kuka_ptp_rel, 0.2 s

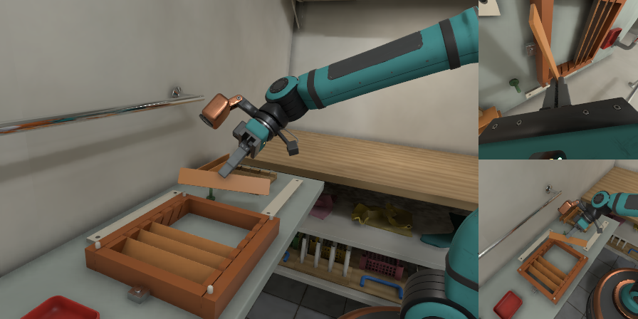R joints -6 -17 131 52 55 -46, 504 188 106, 25 67 -69, -49 71 51, 3. Camera 96 704 345, 56 -77 -30, -80 -60 6

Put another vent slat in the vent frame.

PTP_REL {A1 -4.78, A2 -1.29, A3 1.36, A4 -0.44, A5 -5.94, A6 10.88}
GRIP(0.0)
